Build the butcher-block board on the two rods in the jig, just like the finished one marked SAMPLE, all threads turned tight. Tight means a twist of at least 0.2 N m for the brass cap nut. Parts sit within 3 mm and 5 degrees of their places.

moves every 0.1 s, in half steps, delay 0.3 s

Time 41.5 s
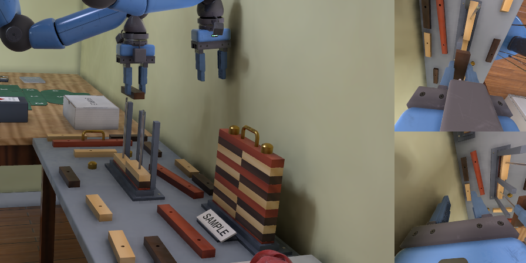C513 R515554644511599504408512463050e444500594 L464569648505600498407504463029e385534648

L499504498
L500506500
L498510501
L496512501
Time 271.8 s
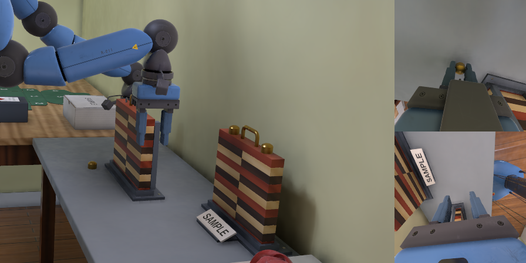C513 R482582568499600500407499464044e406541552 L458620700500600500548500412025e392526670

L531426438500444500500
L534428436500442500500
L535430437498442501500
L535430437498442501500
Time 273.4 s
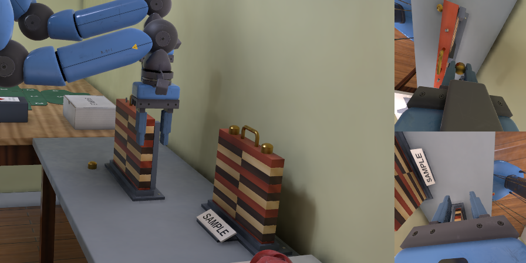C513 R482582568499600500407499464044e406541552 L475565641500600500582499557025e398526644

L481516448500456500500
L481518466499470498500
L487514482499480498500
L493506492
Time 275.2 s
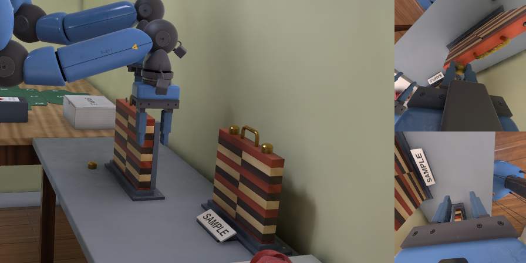C513 R482582568499600500407499464044e406541552 L472570620500600500539500592025e395527636

L500510500
L500510500
L500508500
L498508501
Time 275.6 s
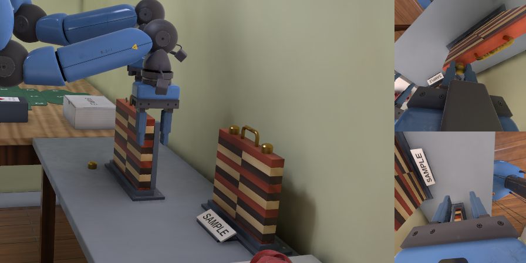C513 R482582568499600500407499464044e406541552 L473573619500600500539500592025e395527636

L498508501
L500506500
L500504500
hold
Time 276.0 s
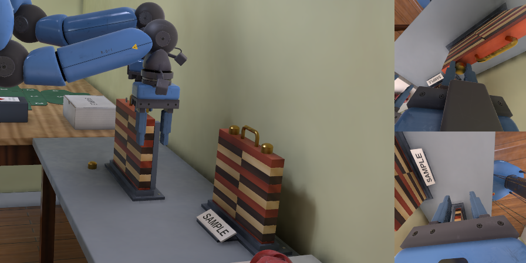C513 R482582568499600500407499464044e406541552 L473575620500600500539500592025e395527636

L500500500
hold
hold
hold
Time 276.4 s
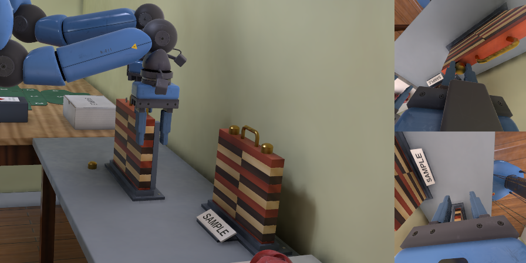C513 R482581568499600500407500464044e406541552 L473575619500600500539500592025e395527636

hold
hold
L500500500501526502500
L500500500501558502500
L500500500500584500500
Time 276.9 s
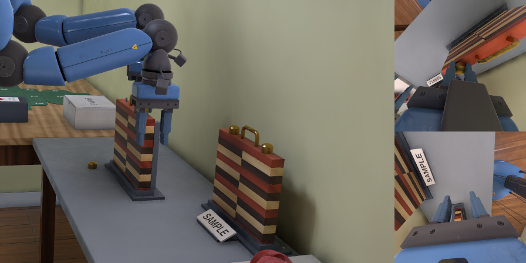C513 R482582568499600500407499464044e406541552 L473575619500600500539500592025e395527636

L500500500500600500500
L500500500498606501500
L499500498498608501500
L499500498500610500500
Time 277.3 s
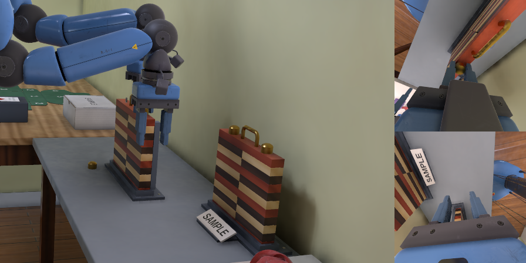C513 R482582568499600500407499464044e406541552 L473575619500600500578500563025e395527636

L499500498498610501500
L499500498498608501500
L499500498500608500500
L499500498500610500500
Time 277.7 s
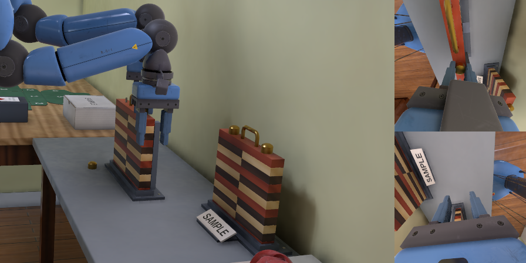C513 R482582568499600500407499464044e406541552 L473575619500600500599500485025e395527636

L500500500498610501500
L498500501498610501500
L498500501500608500500
L498500501500608500500
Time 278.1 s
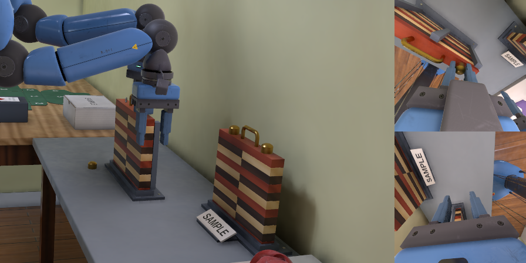C513 R482582568499600500407499464044e406541552 L473575619500600500564500423025e395527636

L498500501500610500500
L498500501500610500500
L498500501500608500500
L498500501498608501500
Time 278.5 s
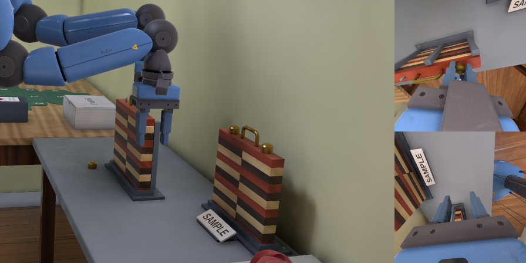C513 R482582567499600500407499464044e406541552 L473575619499600500475500403025e395527636

L498500501498610501500
L498500501500610500500
L498500501500608500500
L498500501500608500500
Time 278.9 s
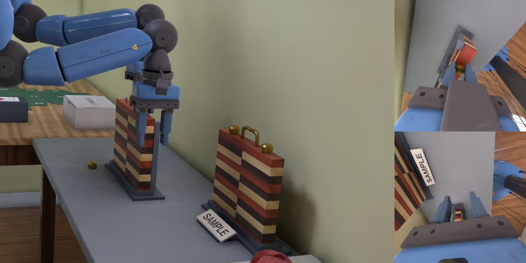C513 R482582568499600500407499464044e406541552 L473575619499600500412500453025e395527636

L498500501500610500500
L500500503500610500500
L500500503498608501500
L500500500498608501500
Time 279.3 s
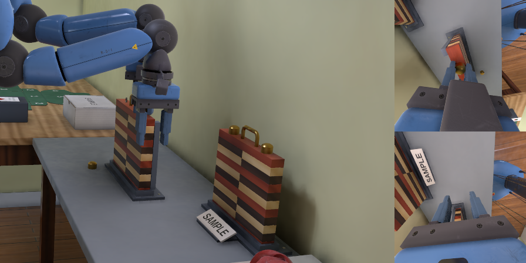C513 R482582568499600500407499464044e406541552 L473575619500600501406500534025e395527636

L500498500500606500500
L500498500500590500500
L500498500500570500500
L500498500500538500500
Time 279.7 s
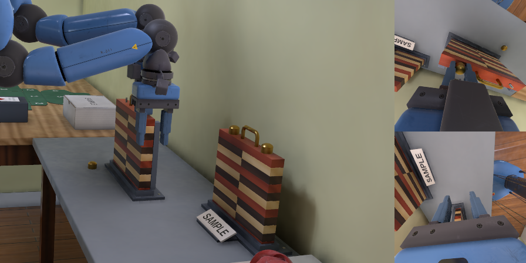C513 R482582568499600500407499464044e406541552 L473575619500600500462500592025e395527636

L500498500500512500500
hold
hold
L500500500500500500510
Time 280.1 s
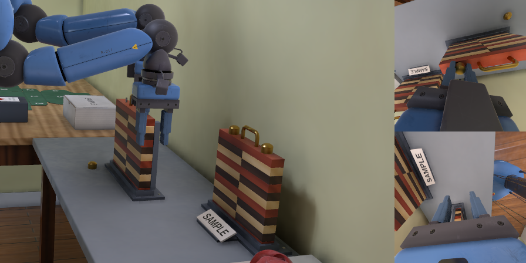C513 R482582568499600500407499464044e406541552 L473575619500600500503500600025e395527636

L500500500500500500507
hold
hold
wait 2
L500498500500486500500
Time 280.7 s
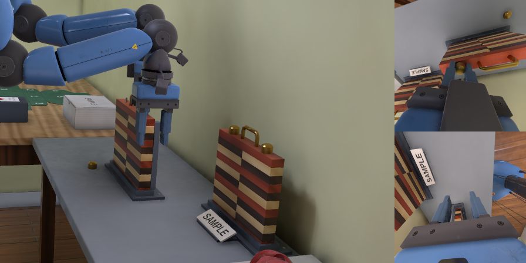C513 R482582568499600500407499464044e406541552 L473575619500600500503500600032e395527636

L498498501500458500500
L498498501500430500500
L500500500500408500500
L500500500500396500500
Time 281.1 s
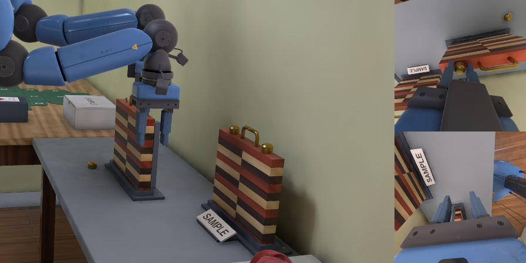C513 R482582568499600500407499464044e406541552 L473575619500600500495500600032e395527636

L500498500502392499500
L500498500502390499500
L497500500500390500500
L497500500500390500500
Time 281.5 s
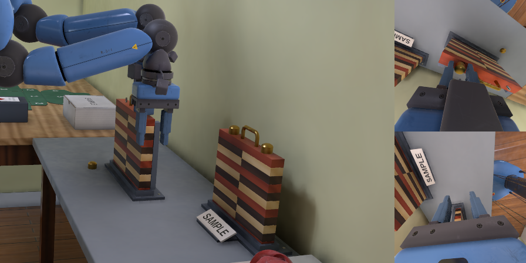C513 R482582568499600500407499464044e406541552 L473575620500600500423500564032e395527636

L500498500500390500500
L500498500500392500500
L500500500500392500500
L500500500500392500500
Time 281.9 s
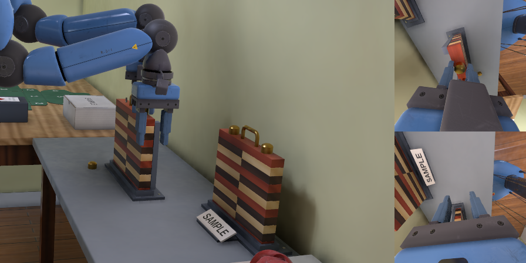C513 R482582568499600500407499464044e406541552 L472575620500600500400500496032e395527636

L500498500500390500500
L497498500500390500500
L499498498500392500500
L500500500500392500500
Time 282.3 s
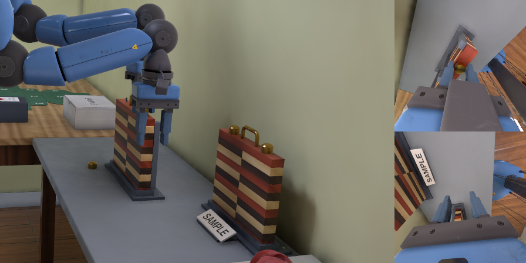C513 R482582568499600500407499464044e406541552 L473575620500600500444500417032e395527636

L500500500500390500500
L500498500500390500500
L500498500500390500500
L500498500500390500500
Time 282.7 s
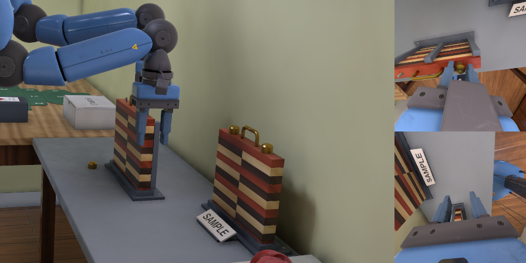C513 R482582568499600500407499464044e406541552 L473575620500600500514500401032e395527636

L500500500500392500500
L500500500500392500500
L500498500500390500500
L500498500500390500500
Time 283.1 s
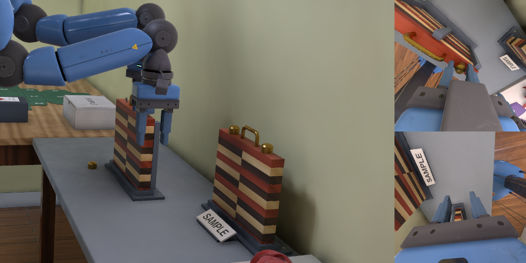C513 R482582568499600500407499464044e406541552 L473575619499600500588500453032e395527636

L500498500500392500500
L498500501500392500500
L497500500502390499500
L499500498503400500500
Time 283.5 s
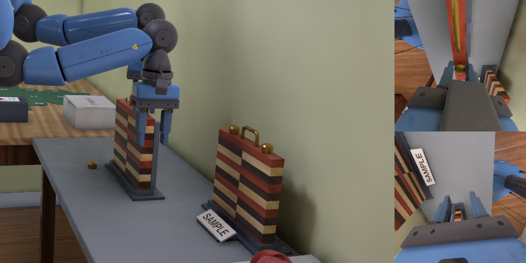C513 R482582568499600500407499464044e406541552 L473575619499600500597501524032e395527636

L500498500500418500500
L500498500500446500500
L500500500500476500500
hold
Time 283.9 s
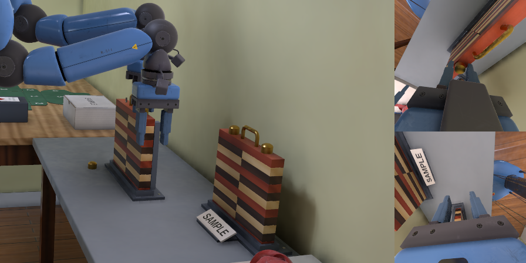C513 R482582568499600500407499464044e406541552 L473575619500600500552500585032e395527636

hold
L498500501500500500468
hold
hold
L500498500
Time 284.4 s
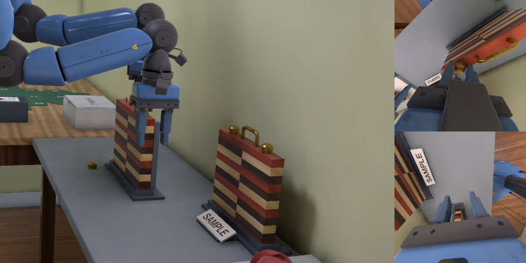C513 R482582568499600500407499464044e406541552 L473575619500600500536500593032e395527636

L500498500500506500500
L500498500500528500500
L500498500500556500500
L500498500500582500500
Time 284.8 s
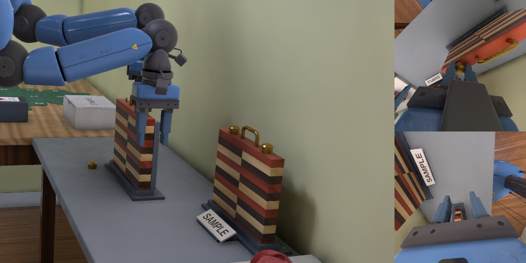C513 R482582568499600500407499464044e406541552 L472575620500600500537500593025e395527636

L500498500500600500500
L500498500500608500500
L499498498498610501500
L499498498498610501500
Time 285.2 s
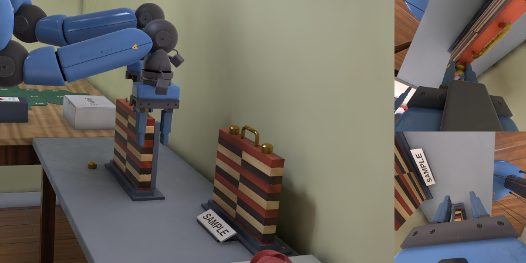C513 R482582568499600500407499464044e406541552 L473575620500600500570500572025e395527636

L499498498500610500500
L499498498500610500500
L499498498498610501500
L499498498498610501500
